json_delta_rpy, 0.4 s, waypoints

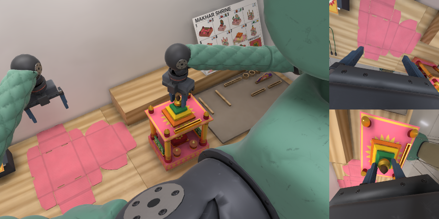R 583 -121 306, 0 0 -100, -95 -32 0, 41. L 809 303 318, 0 0 -100, 0 -100 0, 110. Base. Camera 7 294 1043, 57 -35 -74, -56 -83 -4

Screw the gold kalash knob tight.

{"right": {"position": {"x": 0.4, "y": -0.2, "z": 0.2}, "rotation": {"roll": 0.4, "pitch": -0.1, "yaw": 34.8}}, "left": {"position": {"x": 0.2, "y": -0.2, "z": -0.4}, "rotation": {"roll": 0.1, "pitch": 0.0, "yaw": 0.0}}}
